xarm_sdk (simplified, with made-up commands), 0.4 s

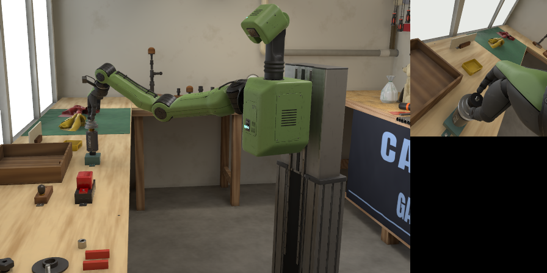R 525 -689 211, 15 0 -99, 3 -100 0, 21, tips 14 22 124, 15 72 125, 7 43 74, -10 40 66. Base. Camera 839 1279 565, -39 -90 -22, -92 39 1
arm.set_servo_cartesian([525.2, -689.5, 210.5, 180.0, -8.9, 1.7])
arm.set_gripper_position(182)
arm.move_thumb(14.5, 21.9, 123.9)
arm.move_index(15.0, 71.7, 125.4)
arm.move_middle(6.6, 43.3, 73.9)
arm.move_ring(-9.7, 40.3, 65.8)
base.move(0.0, 0.0, 0.0)

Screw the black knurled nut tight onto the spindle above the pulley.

arm.set_servo_cartesian([525.7, -689.3, 210.9, 180.3, -4.2, 9.8])
arm.set_gripper_position(186)
arm.move_thumb(14.6, 21.7, 123.9)
arm.move_index(14.9, 71.4, 125.4)
arm.move_middle(6.6, 43.4, 74.1)
arm.move_ring(-9.8, 40.7, 65.6)
